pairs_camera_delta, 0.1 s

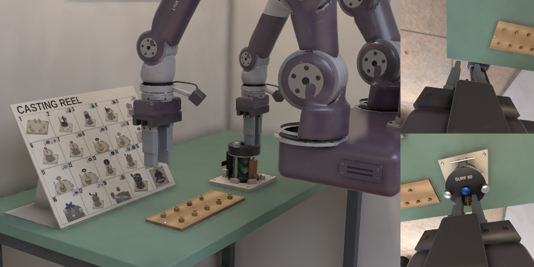R 143 18 1695, 0 98 21, 57 -17 81, 22. L -85 51 1239, -1 98 21, 59 -16 79, 32. Base. Camera 1348, 1 -98 -21

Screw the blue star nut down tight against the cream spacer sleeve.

R: position x=+2 y=-17 z=-2 rotation rx=+0.0 ry=-1.0 rz=-0.2 grip=+40 | L: position x=+0 y=+0 z=+0 | base forward=+0 left=+0 turn_left=+0.0
